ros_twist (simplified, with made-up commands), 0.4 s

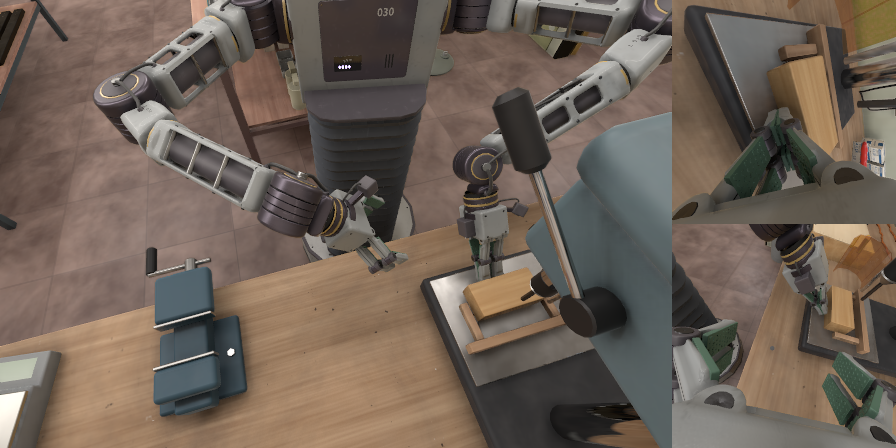R 560 0 1117, -15 66 -73, 97 23 0, 112. L 604 227 1004, 69 17 -70, 68 16 71, 0. Camera 848 -85 1655, -51 -1 -86, 4 100 -4

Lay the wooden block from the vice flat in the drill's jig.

right_twist: {linear: {x: -0.013, y: -0.030, z: 0.004}, angular: {x: 0.00, y: 0.00, z: 0.00}}
right_gripper: {position: 0.112}
left_twist: {linear: {x: 0.072, y: 0.016, z: 0.000}, angular: {x: 0.00, y: 0.00, z: 0.00}}
left_gripper: {position: 0.000}
